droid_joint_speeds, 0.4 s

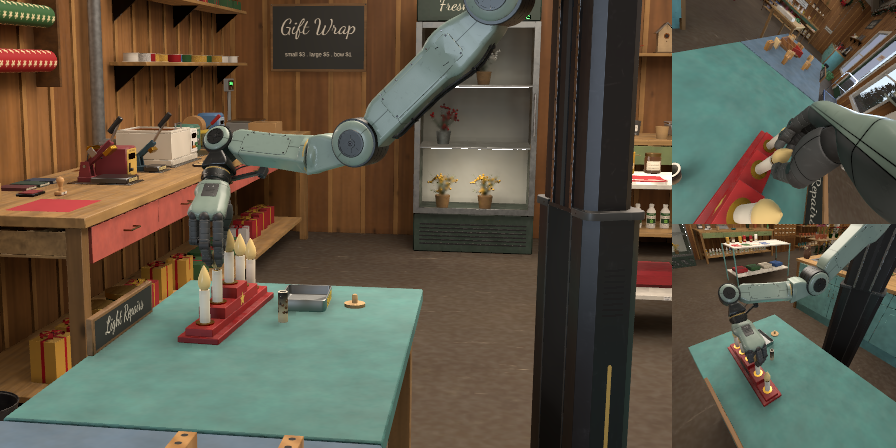R joints 36 39 54 36 -103 -102, 612 -247 159, 0 0 -100, 33 95 0, 21, tips 19 36 149, 31 76 151, 8 76 150, -14 48 80. Torso joints 824. Camera 703 1741 567, -17 -97 -17, -98 17 0

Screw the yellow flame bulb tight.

[0.05, -0.41, 0.71, 0.03, 0.35, 0.99, 0.96, 0.002, 0.021, -0.007, -0.001, -0.005, -0.004, 0.000, -0.004, -0.004, 0.000, 0.000, -0.011, 0.000]
